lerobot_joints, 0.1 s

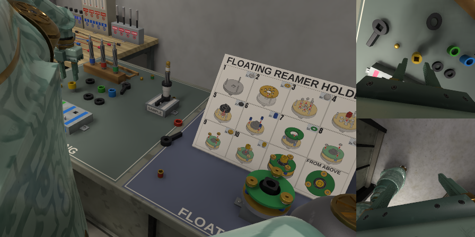R joints 92 -13 75 117 38 132 27, 320 -477 224, 0 0 -100, 0 -100 0, 110. L joints 63 124 -107 81 137 -61 -154, 25 728 68, -1 0 -100, 92 -40 -1, 40. Torso joints 382. Base. Camera 221 -260 526, 21 81 -55, 98 -19 8
{"right_j1.pos": 92.1, "right_j2.pos": -12.8, "right_j3.pos": 74.7, "right_j4.pos": 117.2, "right_j5.pos": 37.8, "right_j6.pos": 131.5, "right_j7.pos": 27.4, "right_grip.pos": 100, "left_j1.pos": 62.7, "left_j2.pos": 124.3, "left_j3.pos": -106.9, "left_j4.pos": 81.0, "left_j5.pos": 136.5, "left_j6.pos": -61.2, "left_j7.pos": -153.7, "left_grip.pos": 37, "t1.pos": 382.1, "forward.pos": 0.0, "left.pos": 0.0, "turn_left.pos": 0.0}

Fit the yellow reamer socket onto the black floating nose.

{"right_j1.pos": 92.1, "right_j2.pos": -12.8, "right_j3.pos": 74.7, "right_j4.pos": 117.2, "right_j5.pos": 37.8, "right_j6.pos": 131.5, "right_j7.pos": 27.5, "right_grip.pos": 100, "left_j1.pos": 63.1, "left_j2.pos": 123.7, "left_j3.pos": -107.6, "left_j4.pos": 80.7, "left_j5.pos": 136.3, "left_j6.pos": -60.6, "left_j7.pos": -153.8, "left_grip.pos": 37, "t1.pos": 382.1, "forward.pos": 0.0, "left.pos": 0.0, "turn_left.pos": 0.0}
